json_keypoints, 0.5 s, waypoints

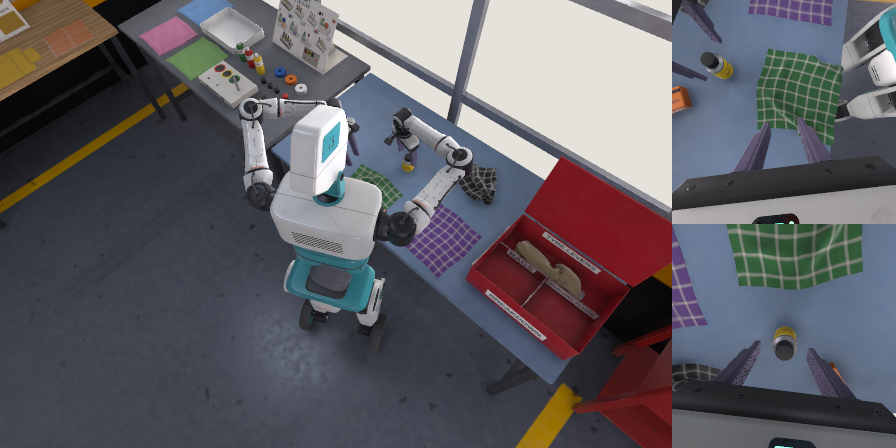R 549 -168 96, 12 -12 -99, 68 73 0, 85. L 437 44 152, -6 -26 -97, -97 22 0, 50. Base. Camera -556 -314 1489, 44 21 -87, 30 -95 -8
{"right": {"points": [534.2, -154.3, 214.4, 513.1, -207.0, 96.2, 584.9, -129.9, 96.1]}, "left": {"points": [444.3, 74.7, 267.4, 403.3, 51.8, 151.6, 471.2, 36.2, 151.6]}, "base": [0.0, 0.0, 0.000]}

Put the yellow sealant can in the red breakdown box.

{"right": {"points": [543.9, -162.1, 145.5, 523.3, -214.7, 27.2, 595.0, -137.6, 27.3]}, "left": {"points": [444.2, 74.6, 267.5, 403.1, 51.8, 151.7, 471.0, 36.1, 151.7]}}
